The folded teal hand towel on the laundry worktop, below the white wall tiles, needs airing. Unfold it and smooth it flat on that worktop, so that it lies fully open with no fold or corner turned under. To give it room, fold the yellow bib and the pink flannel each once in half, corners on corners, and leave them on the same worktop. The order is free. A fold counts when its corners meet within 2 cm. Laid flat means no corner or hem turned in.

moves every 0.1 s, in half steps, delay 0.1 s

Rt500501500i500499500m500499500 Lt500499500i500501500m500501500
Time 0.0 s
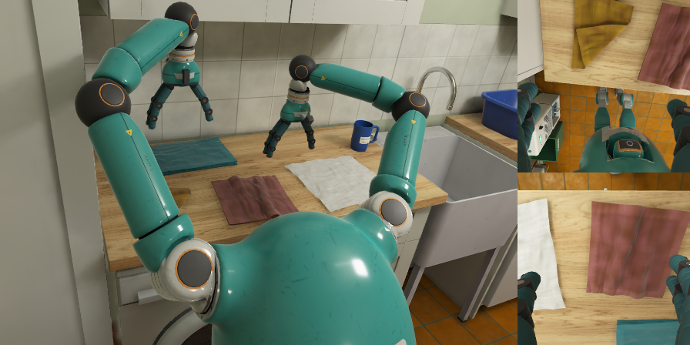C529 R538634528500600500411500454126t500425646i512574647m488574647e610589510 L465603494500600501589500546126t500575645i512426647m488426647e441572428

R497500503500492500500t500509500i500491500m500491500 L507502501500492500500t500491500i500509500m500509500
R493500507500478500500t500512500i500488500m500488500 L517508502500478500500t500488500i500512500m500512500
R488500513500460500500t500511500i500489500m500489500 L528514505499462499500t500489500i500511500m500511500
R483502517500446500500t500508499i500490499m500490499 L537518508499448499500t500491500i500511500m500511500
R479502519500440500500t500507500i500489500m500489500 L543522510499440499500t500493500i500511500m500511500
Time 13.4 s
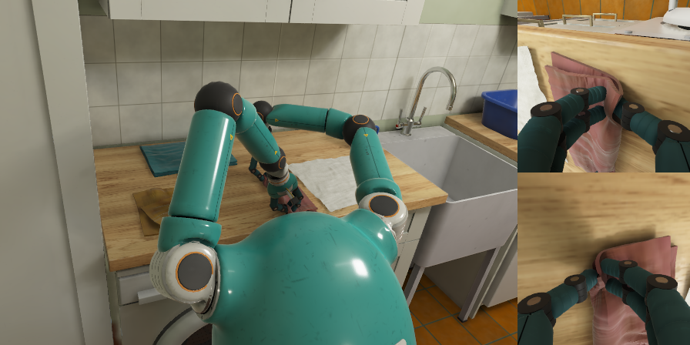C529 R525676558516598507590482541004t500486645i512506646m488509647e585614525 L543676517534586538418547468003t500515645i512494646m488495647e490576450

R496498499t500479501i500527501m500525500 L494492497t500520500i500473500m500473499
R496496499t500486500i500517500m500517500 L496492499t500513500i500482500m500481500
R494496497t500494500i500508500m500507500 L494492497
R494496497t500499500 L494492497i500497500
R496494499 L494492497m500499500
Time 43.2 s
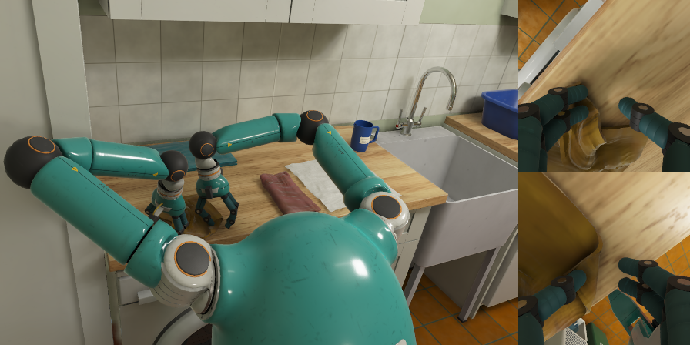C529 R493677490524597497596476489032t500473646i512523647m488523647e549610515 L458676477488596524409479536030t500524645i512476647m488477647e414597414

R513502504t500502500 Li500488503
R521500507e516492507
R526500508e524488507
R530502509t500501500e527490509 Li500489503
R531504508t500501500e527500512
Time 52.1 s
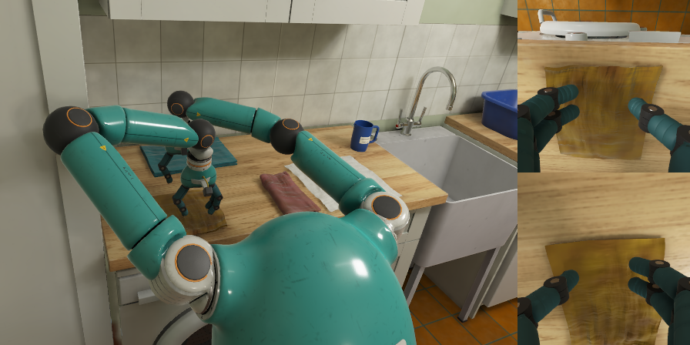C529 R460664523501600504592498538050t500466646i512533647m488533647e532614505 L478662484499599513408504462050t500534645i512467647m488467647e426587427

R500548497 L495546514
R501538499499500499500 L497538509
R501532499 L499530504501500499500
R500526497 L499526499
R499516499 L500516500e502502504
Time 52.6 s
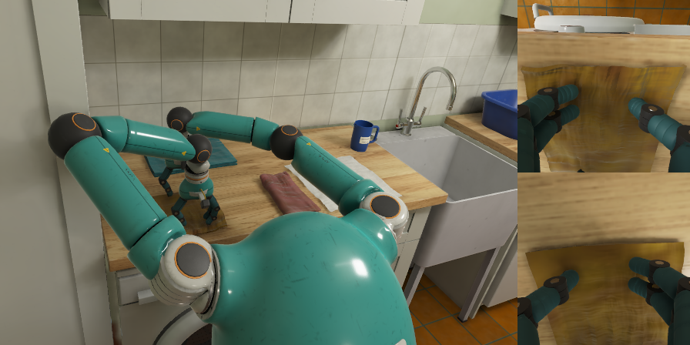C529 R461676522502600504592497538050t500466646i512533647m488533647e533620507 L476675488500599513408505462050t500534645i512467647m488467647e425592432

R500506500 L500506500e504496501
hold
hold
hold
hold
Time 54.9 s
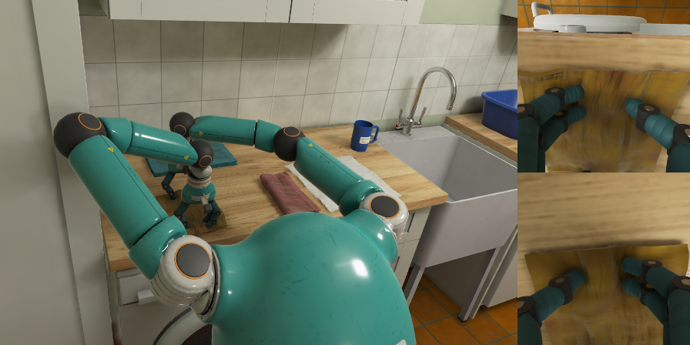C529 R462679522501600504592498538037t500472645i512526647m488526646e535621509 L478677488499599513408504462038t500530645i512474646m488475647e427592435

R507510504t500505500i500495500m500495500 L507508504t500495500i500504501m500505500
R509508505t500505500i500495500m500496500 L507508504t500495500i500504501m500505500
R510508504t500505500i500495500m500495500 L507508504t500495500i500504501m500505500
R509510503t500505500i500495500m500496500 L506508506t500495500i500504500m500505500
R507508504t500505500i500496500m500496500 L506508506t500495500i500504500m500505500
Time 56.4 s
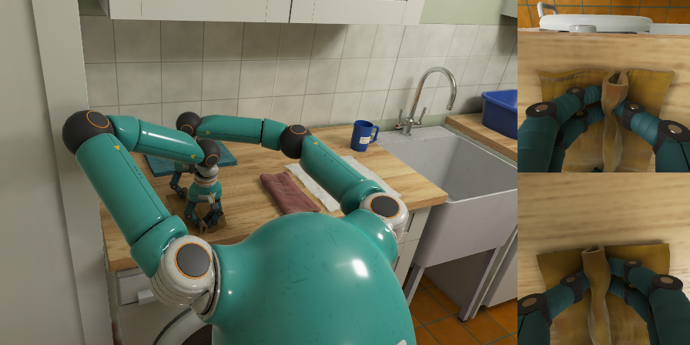C529 R466679524501600504592497538011t500482646i512509647m488510647e540620512 L482677490500599514408505462005t500516646i512492647m488495647e429592438

R499508501i500492499m500493499 L497508500t500494499i500503499m500504498
R497502500t500503499i500496498m500496498 L496502499t500489496i500505497m500506496
R497494500t500508497i500493496m500493496 L496492499t500486495i500508496m500509495
R500482500t500513496i500490495m500490495 L497480500
R500472500t500514495i500489495m500490496 L500472500
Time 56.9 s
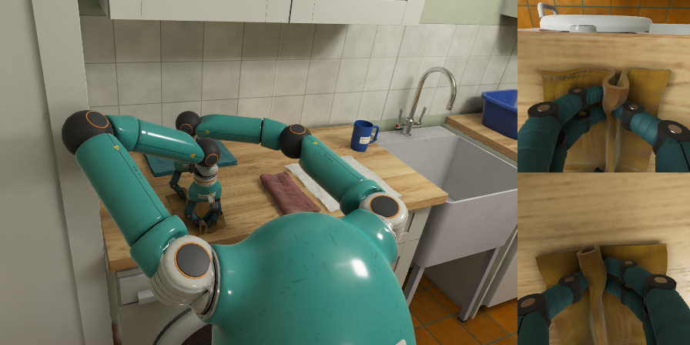C529 R466678524502600504592497538009t500481646i512507648m488506647e539620512 L482677490500599513408505462002t500514645i512494646m488497647e429592437

R500468500 L500470500
R500476500 L500478500
R500490500 L500490500
L500498500
hold
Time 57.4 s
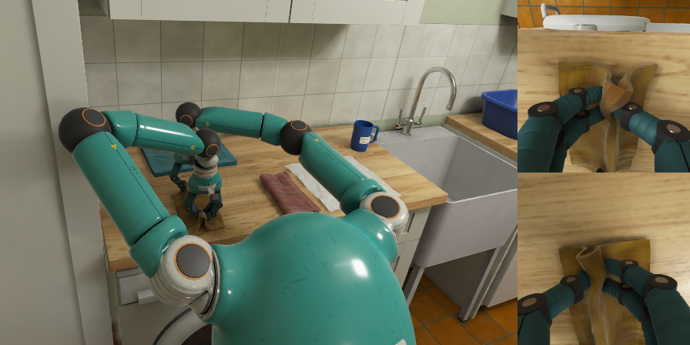C529 R466672524502600504592497538006t500482645i512506648m488504646e539617511 L482671490500599514408505462001t500513645i512494646m488496647e429590435

L500500500
R496500499500500503500 L499498499497500503500
R490494496497498509500 L493494496495498511500
R484488490495498514500 L486488492492496520500
R478482488492496520500 L478484488488494527500
R470480485489496526500 L471482484485494533500e541468515
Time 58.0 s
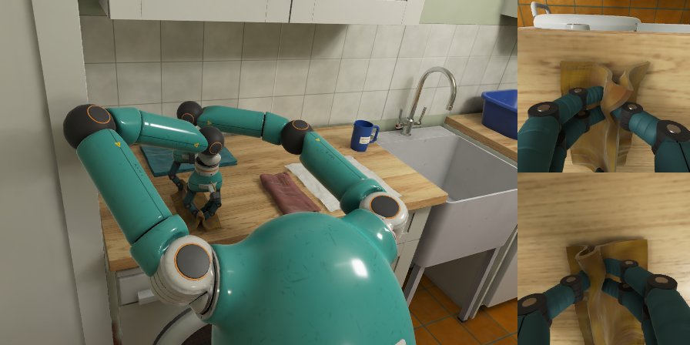C529 R464671523496600503592503539006t500482645i512506648m488504646e541617512 L480669489492599510408497460001t500513645i512494646m488497647e432588436

R467480482491496527500 L470480482485496536500
R464480480491496527500 L467478480485496536500
R460478478489496529500 L461478477485494536500
R453478477489496529500 L454478476487496534500
R448476473489498529500 L448478473485496536500
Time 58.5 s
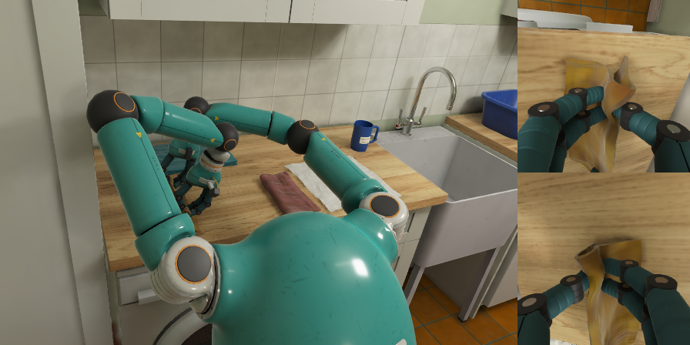C529 R454665518472596493587528541006t500482645i512506648m488504646e545618515 L470663484461592496417463459001t500514645i512494646m488497647e442581440

R440474467488498530500 L443476467485496536500
R433474463488498530500 L437474465484496534500
R428476462489500529500m500492496 L428476462485498533500
R424478461489500529500 L426478462487498531500
R426480462489498526500 L427480461488498530500e494490483
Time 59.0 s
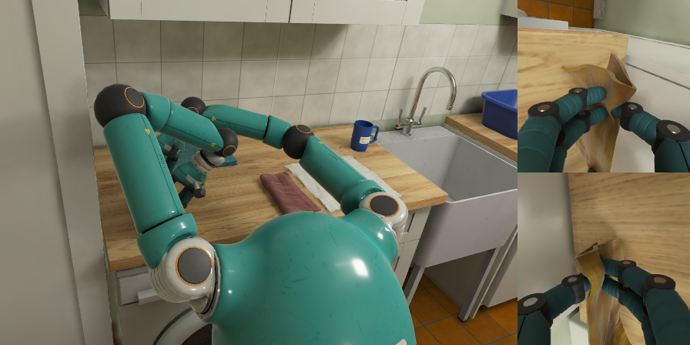C529 R437658509448584483575554538003t500484645i512504647m488505647e541621513 L453656475435574484434434463001t500514645i512494646m488497646e445578439

R430484463491498524500 L431482462488498527500e494492483
R437488468491500521500 L440488467489498523500
R450496474493500516500 L451498473492498517500
R470508485496500510500 L471508484496500510500
R497524497499500501500 L497524497
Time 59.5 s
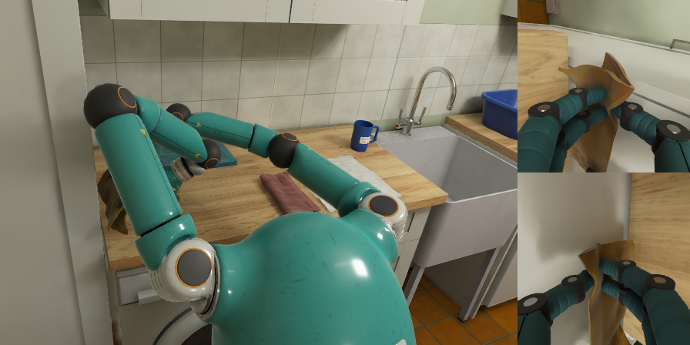C529 R419654499433570476562571534003t500484645i512504647m488504647e532626507 L436652466421556476451418469001t500514645i512495646m488497646e442577434

R524536512501500493500 L524536512503500494500
R547544526502500486500 L547544523507500484500
R559548531505498477500 L559548528508500477500e526504528
R559548531508498472500 L561548528511500471500e529496519
R556544528508498469500 L557544527512500470500e521492509
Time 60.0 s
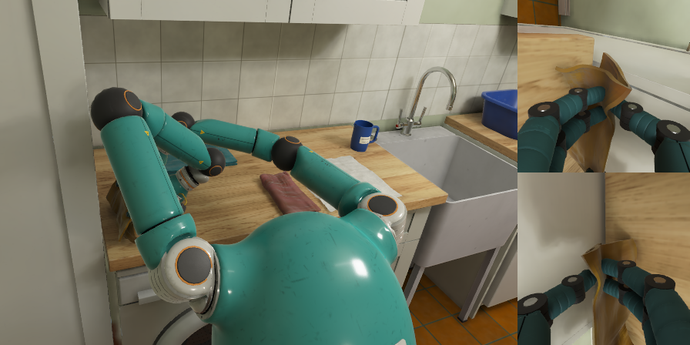C529 R426663503439576477568565535003t500484645i512504647m488505647e536629510 L443662469426563478445423467001t500514645i512495646m488497646e444580440

R550546526508500469500 L550544523511500469500e516494507
R537544522506500473500 L539544520509500473500e514494505
R526540514505500480500 L526540514508500480500e514496505
R517528508503498489500t500507498i500494497m500493497 L516528507505502489500t500492497i500505498m500506497e513496504
R509508505t500498500i500507500m500506499 L511508503t500502499i500493500m500493500e508494500
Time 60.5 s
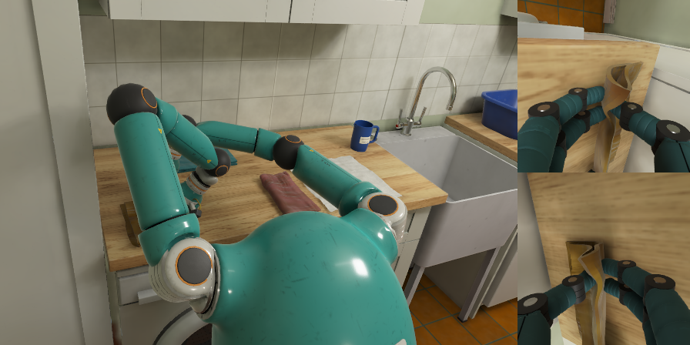C529 R439676509460590482581544539002t500485644i512504647m488505647e536628511 L455674475443581485428442461001t500513645i512494646m488497647e450578443

R507496504501500499500t500486501i500522500m500521500 L507496501t500515500i500479501m500477500e500498497
R506492503t500481501i500528500m500525499 L504490501t500521501i500474501m500475500e493502496
R504492501t500482501i500524500m500524500 L504490504t500520501i500477501m500475500e489504497
R504492501t500490500m500514499 L504490504t500511500i500487500m500486500e490504499
R504492501t500497500i500505500m500506500 L506490503t500504500e493502499
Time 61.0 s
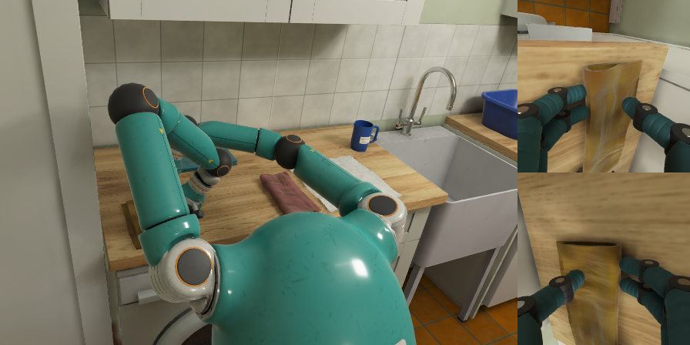C529 R441676510462591482582542540035t500472645i512524647m488524647e537628511 L457674476444582486427444461034t500528646i512475647m488477647e450578443

R504494501 L506492503
R504488501 L504488501
R501478501 L501478501e483502492
R499464499 L497464500e473502482
R490452493 L489452495i500501500
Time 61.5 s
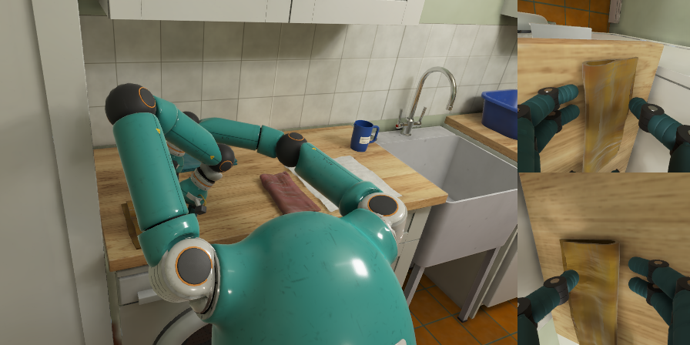C529 R442673510462591482582542540050t500466645i512533647m488533647e538626512 L458671477444582486427444461050t500535646i512466647m488467647e448579442

R481446491 L481446491
R473448485 L474448486e465492461
R474466486 L476464488e461506471
R484484493 L484484493
hold
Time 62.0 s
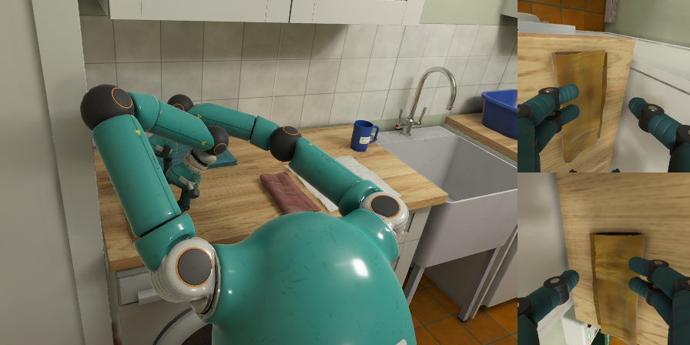C529 R437660508462591482582542540050t500466645i512533647m488533647e532620505 L454658475445582486427444461050t500535646i512467647m488467647e440577434

hold
hold
L494518497496498493500
L490536496493498487500
L489544495493498485500
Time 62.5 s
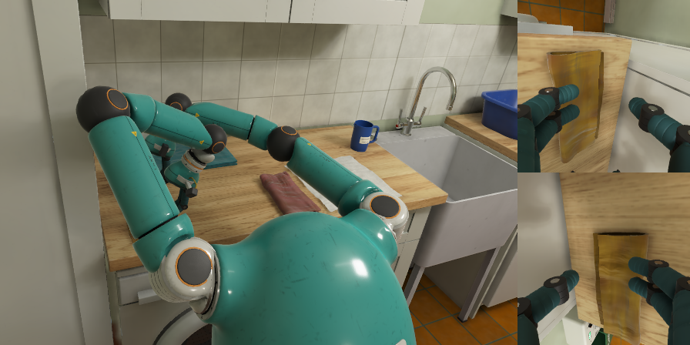C529 R436659508462591482582542540050t500466645i512533647m488533647e531619505 L453659474446583485426445462050t500535646i512467647m488467647e438578433

L489540495494498486500
L489534495
L491528495
L493524496
L491522495499500499500
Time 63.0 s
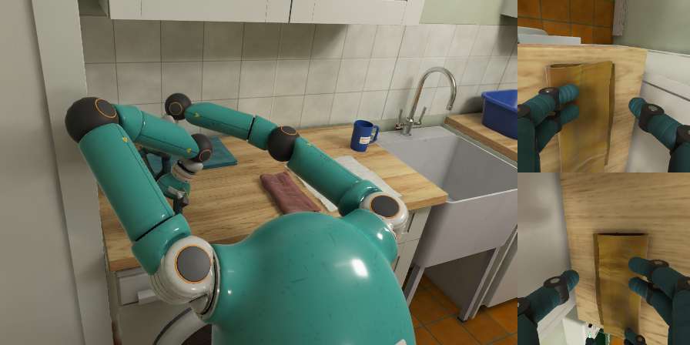C529 R436660508462591482582542540050t500466645i512533647m488533647e531619505 L450668473454587481422450463050t500535646i512467647m488467647e433584434

L489514495
L487506496
L489502497
L489500497
L489500497
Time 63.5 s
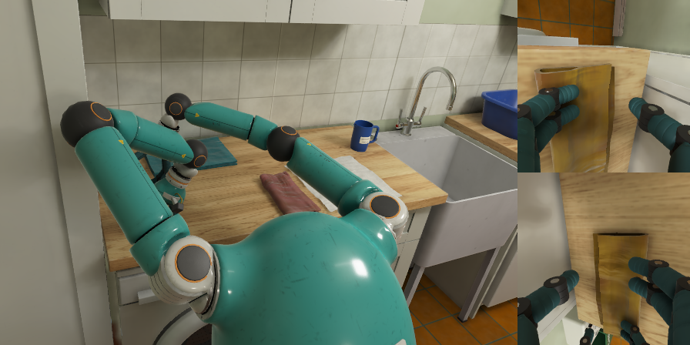C529 R436660508462591482582542540050t500466645i512533647m488533647e531619505 L447672471454587480422450463050t500535646i512467647m488467647e431586433

L489498497
L493492499
L496484499
L500476500
L500470500
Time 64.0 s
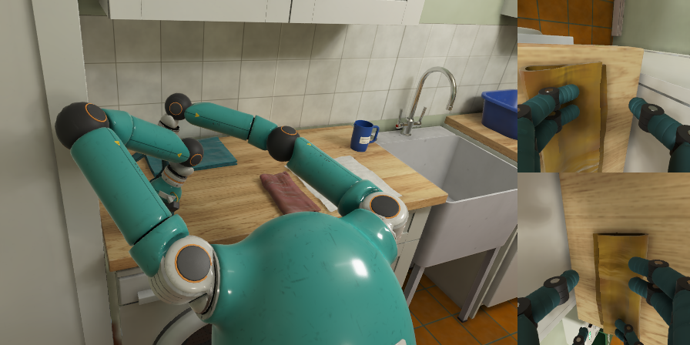C529 R436660508462591482582542540050t500466645i512533647m488533647e531619505 L445670471454587480421450463050t500535646i512467647m488467647e429586431

L500472500
L500478500
L500486500
hold
hold
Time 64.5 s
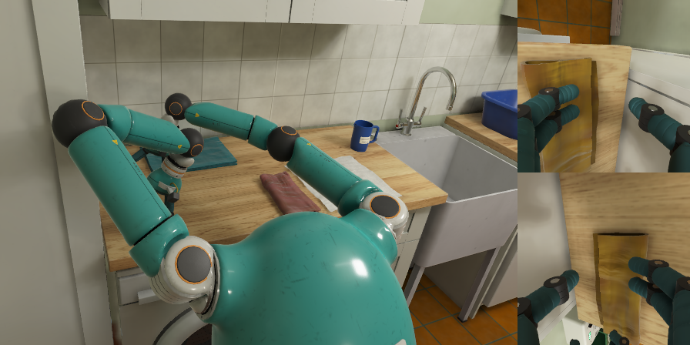C529 R436660508462591482582542540050t500466645i512533647m488533647e531619505 L445664471454587480422450463050t500535646i512467647m488467647e430583429

hold
L514510500
L528520499e519496521
L530528501
L518528501501502501500
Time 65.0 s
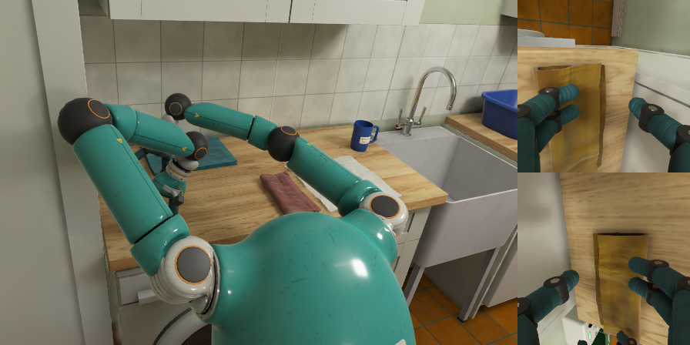C529 R436660508462591482582542540050t500466645i512533647m488533647e531619505 L448666471454587480422450463050t500535646i512467647m488467647e431583431

L508530500
L501526499
L496518499
L490506499
L487502496i500499500
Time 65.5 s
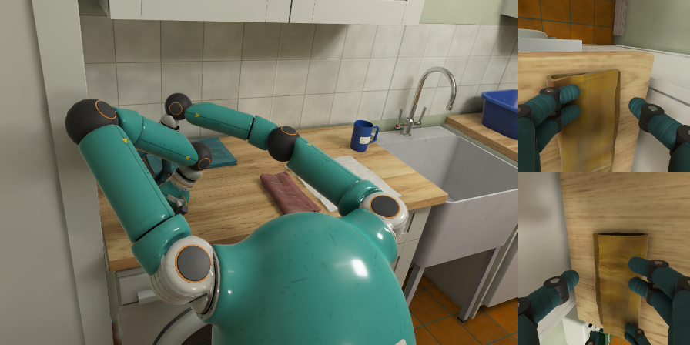C529 R436659508462591482582542540050t500466645i512533647m488533647e531619505 L450673471454587481422450463049t500535646i512468647m488468647e433585435

L484502496i500498500m500499500
L486502498
L489500497
Lm500499500
L496500499
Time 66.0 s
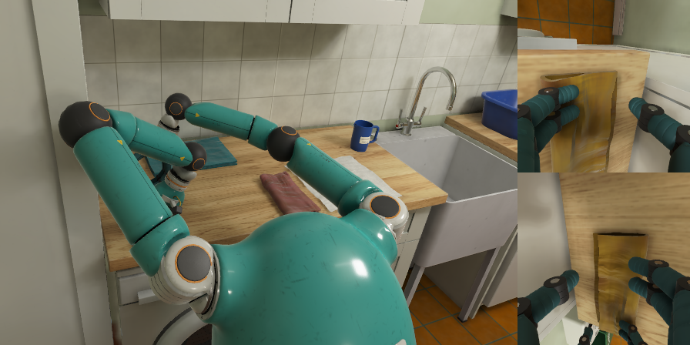C529 R436660508462591482582542540050t500466645i512533647m488533647e531619505 L447673470454587481421450464050t500535646i512467647m488467647e430586433

hold
hold
L499498499
L494496497
L494492497
L496488499
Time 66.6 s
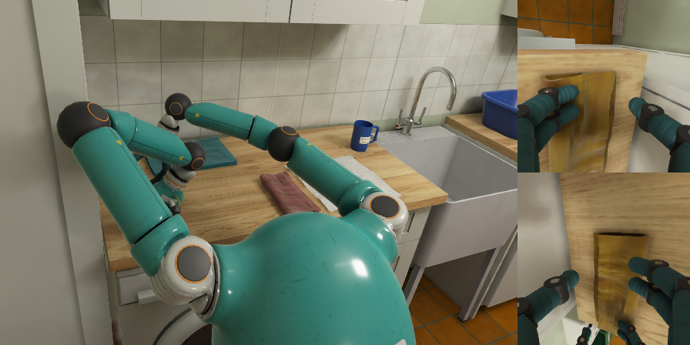C529 R436660508462591482582542540050t500466645i512533647m488533647e531619505 L446672470454587481421450463051t500535646i512467647m488467647e430585432

L500476503
L503468506
L503468506
L503476506
L502488504
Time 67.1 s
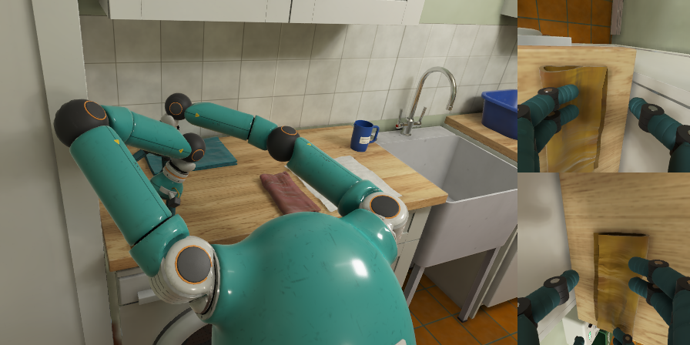C529 R436660508462591482582542540050t500466645i512533647m488533647e531619505 L446666470454587481421450464051t500535646i512467647m488467647e430583429

L500496503
hold
hold
R507500518504500498500t500496500i500504500m500504500 L500502497503514497500t500495500i500504500m500504500
R515500539511502497500t500487500i500513500m500512500 L501506496506530494500t500488500i500512500m500512500
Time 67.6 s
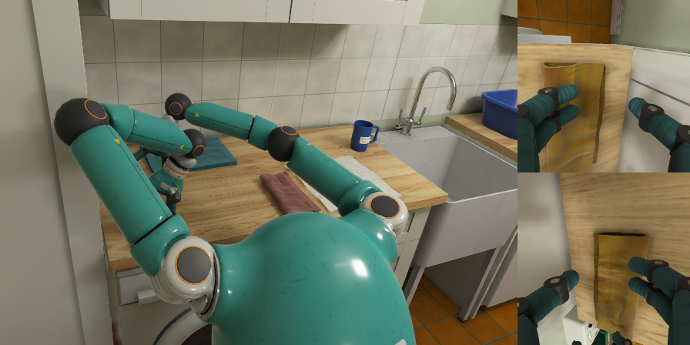C529 R436660508462591482582542540050t500466645i512533647m488533647e531619505 L446664471454587481421450464051t500535646i512467647m488467647e430583429

R523502560518504495500t500480500i500520500m500519500 L503508494510544490500t500488500m500512500e459518459
R529504574522502494500 L503510494514556488500t500496499i500503499m500503499e448528445
R530508584524502492500 L501512493514560488500t500497500i500503500m500503500e450524433
R530508587525504494500 L503510494514562488500t500497499i500503499m500502499e456524427
R532510586527504492500t500499500 L504508496512562487500t500492498i500507499m500507499e456530419
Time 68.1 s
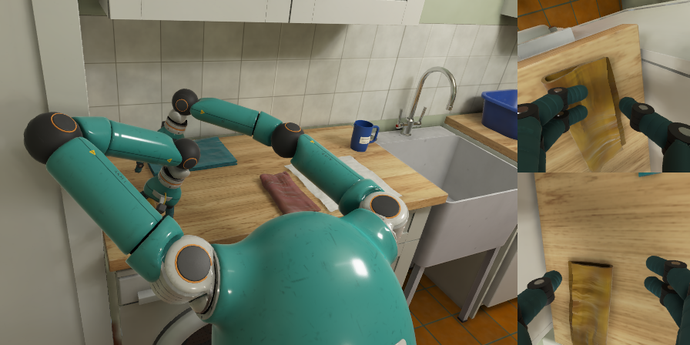C529 R443661525466594498584531544087t500447646i512552647m488551647e534617507 L447667470459591508409459496032t500525645i512476646m488475646e420587417

R533510587527504492500m500501500 L506506497512562487500t500499500i500501500m500501500e458534413
R532512586525504494500 L506508497514562488500t500496499i500503499m500503499
R532510586524504495500 L504506498514560488500t500503501i500499501m500499501
R532510586522502494500 L506504500512556487500t500502501
R532510586520502494500 L507502501510550490500
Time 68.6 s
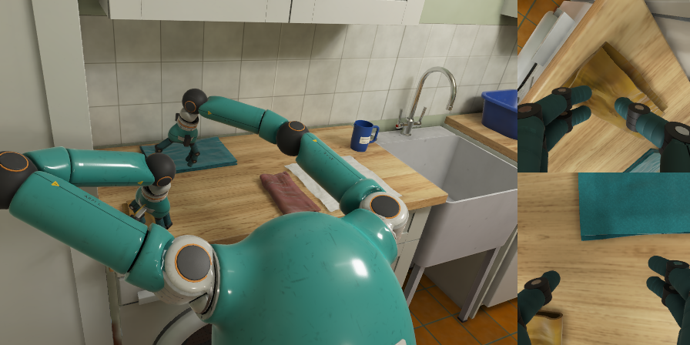C529 R451663546471594519587517547089t500446646i512553647m488553647e538617510 L448668470479591535414466538023t500520645i512480646m488480646e410597395

R530512587520504494500 L514502505496540493500
R532514586521504495500 L527500515477530498500
R527518576521502495500 L556498534463524501500e528444615
R524522567521502495500 L580498546456520502500e552436657
R515528545520502494500 L589500549459518502500e564450656
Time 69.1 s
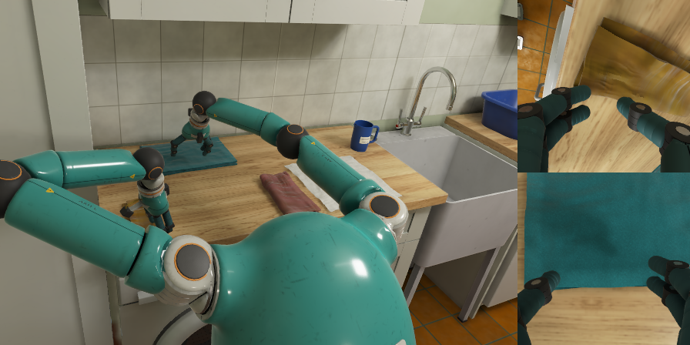C529 R460667571478589539589502546089t500446646i512553647m488553647e538620511 L456669473501595530434478572026t500522646i512479647m488479647e411596399

R509532525518502495500 L582502542465514502500
R503532508 L563498532475510501500
R503532503 L546500524483508500500
R500522500500502500500 L523500514492504500500
R499506499 L507500504
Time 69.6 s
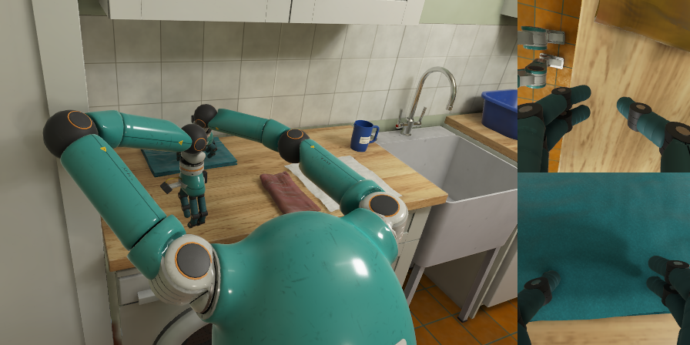C529 R463675578481585549589494545089t500446646i512553647m488553647e539624512 L475669483500600501444499583026t500522646i512479647m488479647e426589430

hold
hold
hold
hold
L497500500
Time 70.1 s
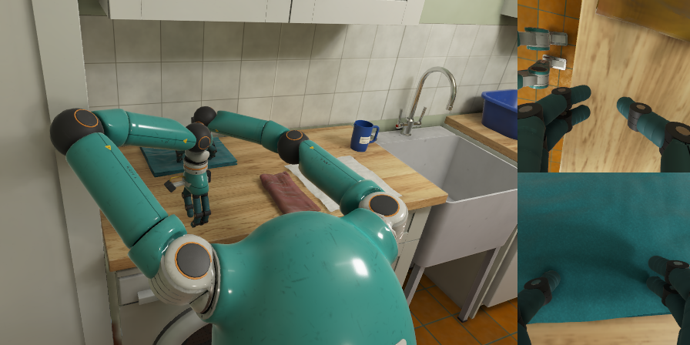C529 R463676578481585549589494544089t500446646i512553647m488553647e539625512 L476669483500600500444500583026t500522646i512479647m488479647e427589431

L497500500
hold
hold
R499502501
R500504503
R499506504
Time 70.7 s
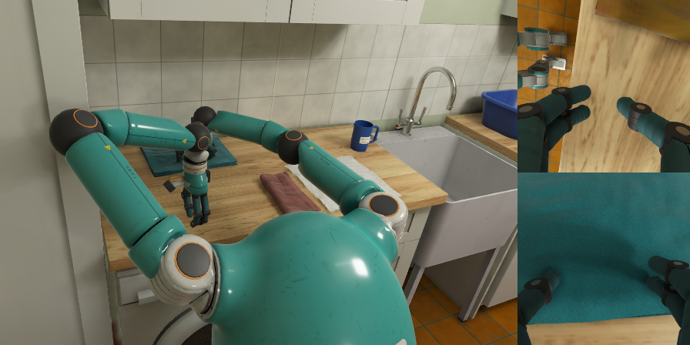C529 R463676578481585550589494544089t500446646i512553647m488553647e539625512 L476669483500600500444500583026t500522646i512479647m488479647e426589431

R499508504
R497508503
R499506504
R500504503
R499504501
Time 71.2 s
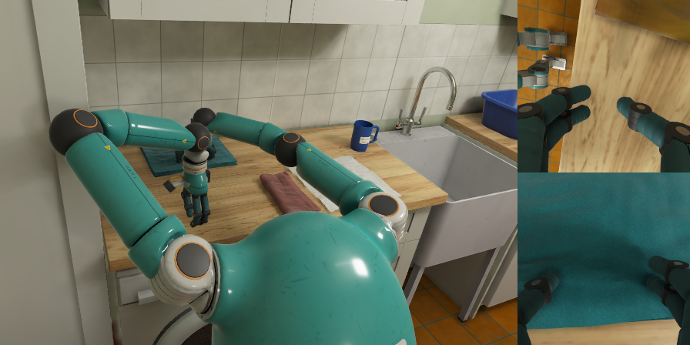C529 R462678579481585549589494544089t500446646i512553647m488553647e537626511 L476669483500600500444500583026t500522646i512479647m488479647e426589431

hold
R500502500
hold
hold
R499502501
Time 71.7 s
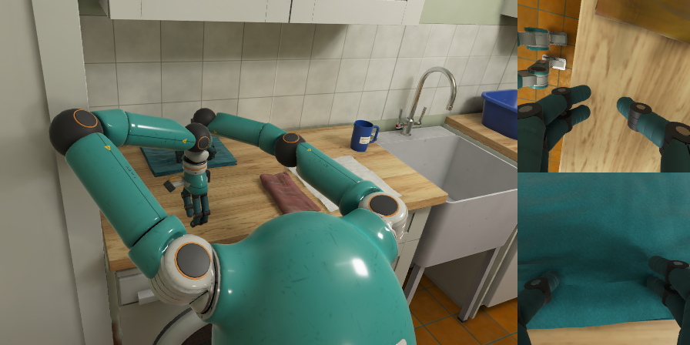C529 R462678579481585549589494544089t500446646i512553647m488553647e537627511 L476669483500600500444500583026t500522646i512479647m488479647e426589431

R499504501
R500506503
hold
R500506503m500501500
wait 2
R500506503
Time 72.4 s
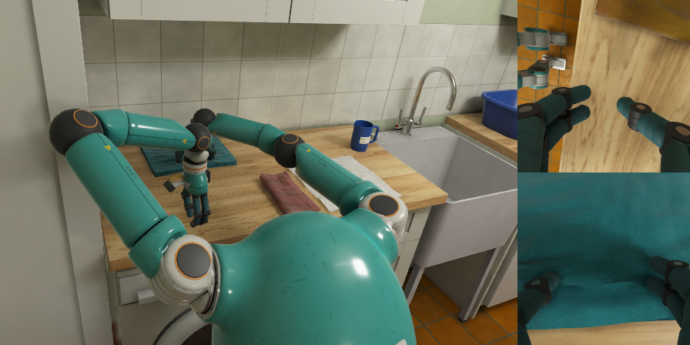C529 R462678579481585549589494545090t500446646i512553647m488553647e536627511 L476669483500600500444500583026t500522646i512479647m488479647e426589431

hold
Rt500499500
hold
R505506491
R513506471499500499500
R524506446494500497500
R534506427493500496500
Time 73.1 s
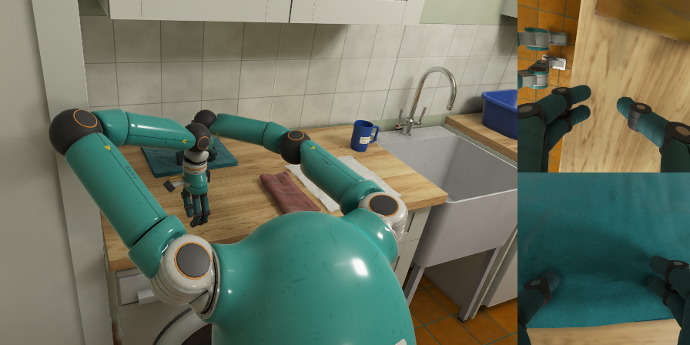C529 R463678577481585549589494544090t500446646i512553647m488553647e540625513 L475669483500600500444500583026t500522646i512479647m488479647e426589431

R539506418493502496500
R539506416493502496500m500499500
R539508416491502497500
R542508416490500496500
R542508416491500495500
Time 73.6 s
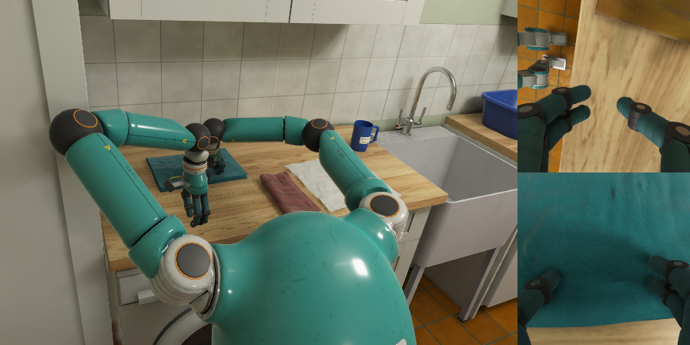C529 R473678554483588545590495544090t500446645i512553647m488553646e556618520 L476669483500600500444500583026t500522646i512479647m488479647e426589431

R540508414491502495500
R539508416486502495500
R541508417479500491500
R542508418473500488500
R542510418471502487500
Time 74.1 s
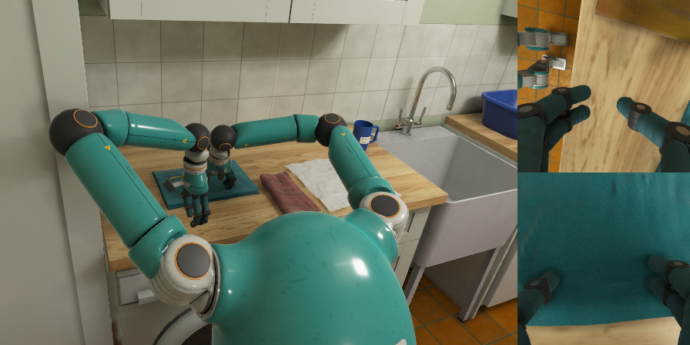C529 R483678532488593534590496544090t500446645i512553647m488553646e564614522 L476669483500600500444500583026t500522646i512479647m488479647e426589431

R542510418471502487500e511498503
R541510417470500488500e511498503
R541510420471500489500m500500501e513502504
R541510423474500489500e510506504
R535510431477500489500e507508504
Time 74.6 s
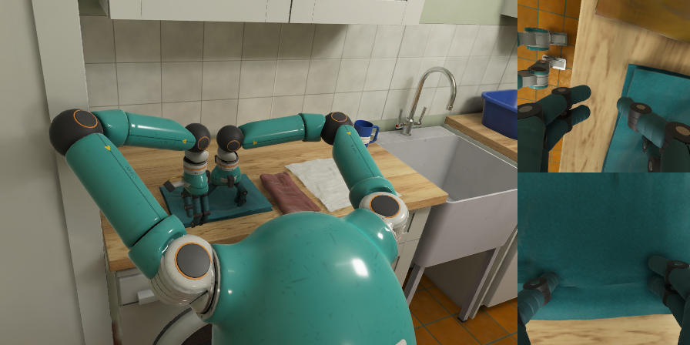C529 R493678513496599513590498544090t500445645i512553647m488553646e567613523 L476669483500600500444500583026t500522646i512479647m488479647e426589431

R528510447481500491500e507508504
R520510464487500493500i500500499e503508503
Re501504501
R504510493496500499500
R503510497
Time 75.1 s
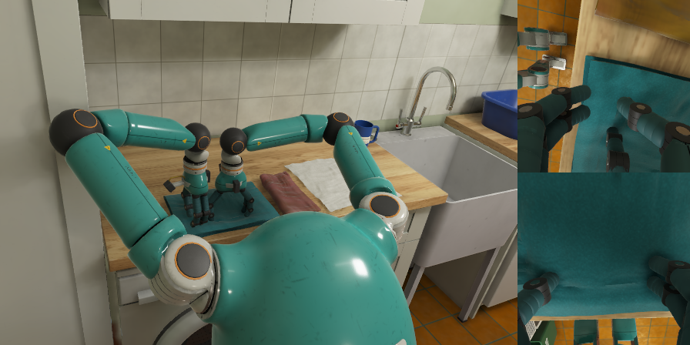C529 R498678501501600500590499544090t500446645i512553646m488553647e569613523 L476669483500600500444500583026t500522646i512479647m488479647e426589431

hold
R503502497i500500501m500500499
R503484497 L499500501500502500500
R503476497500508500500t500509500i500490501m500493500 L499500501499504501500
R501480501500520500500t500512500i500488500m500487500 L500500500499504501500
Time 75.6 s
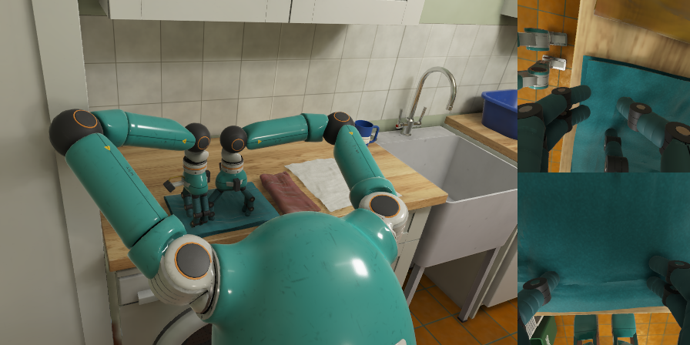C529 R499676501502600499590499544090t500445645i512553647m488553646e569613523 L475669484500600500445500583026t500522646i512479647m488479647e426589431

R504486501500534500500i500488500m500487500 L503502500499504501500
R506488503500546500500t500507500i500488500m500488500 L501504501499504501500
R510488504500552500500t500504500i500488500m500488500 L499502501500504503500
R514490505500554500500t500504500i500488500m500488500 L500502500500506503500
R519492507503554500500t500507500i500488500m500488500 L500502500499506501500
